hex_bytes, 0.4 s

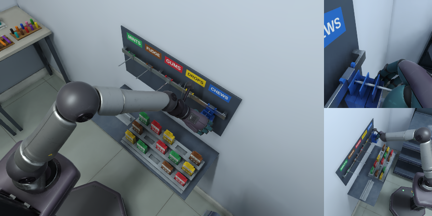R 215 826 495, 36 84 42, 76 0 -65, 53, tips 15 13 124, 21 81 126, 4 81 125, -12 75 121, -28 77 109. Base. Camera 1144, 4 83 56, 100 -4 0

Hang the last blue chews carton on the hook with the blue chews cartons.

8048028028008008006787FF75280E80488080C7F885F8048008298007FF828800800800800
